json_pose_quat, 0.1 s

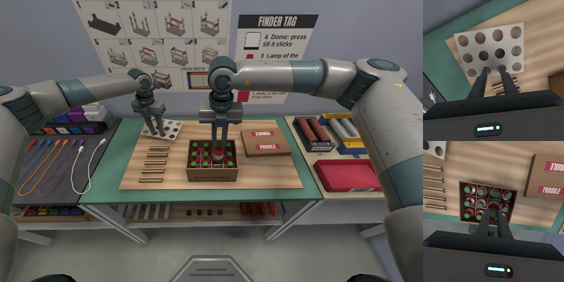R 527 -26 165, 0 0 -100, 0 -100 0, 19. L 701 266 60, 1 0 -100, -22 -98 0, 38. Base. Head 0 48. Camera 136 1 613, 67 0 -74, 0 -100 0
{"right": {"position": [0.527, -0.026, 0.165], "rotation": [0.000, 1.000, 0.002, 0.000], "gripper": 0.019}, "left": {"position": [0.701, 0.266, 0.060], "rotation": [0.000, -0.994, 0.110, -0.003], "gripper": 0.038}, "base": [0.000, 0.000, 0.000], "head": [0.000, 0.833]}

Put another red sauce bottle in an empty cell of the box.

{"right": {"position": [0.527, -0.027, 0.122], "rotation": [-0.001, 1.000, 0.002, 0.000], "gripper": 0.013}}
